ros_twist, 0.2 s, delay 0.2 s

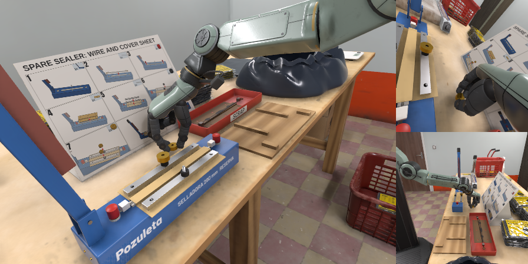R 252 643 32, 0 0 -100, -39 92 0, 15, tips 20 39 149, 31 73 150, 7 72 150, -13 49 71. Base. Camera -239 406 352, 83 28 -48, 27 -96 -9

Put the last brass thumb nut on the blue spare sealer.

twist: {linear: {x: -0.016, y: -0.008, z: 0.168}, angular: {x: 0.00, y: 0.01, z: 0.15}}
gripper: {position: 0.000}
thumb: {thumb_x: 0.000, thumb_y: 0.000, thumb_z: 0.000}
index: {index_x: -0.001, index_y: 0.005, index_z: 0.003}
middle: {middle_x: 0.000, middle_y: 0.000, middle_z: 0.000}
ring: {ring_x: 0.000, ring_y: 0.004, ring_z: -0.008}
cmd_vel: {linear: {x: 0.000, y: 0.000}, angular: {z: 0.00}}
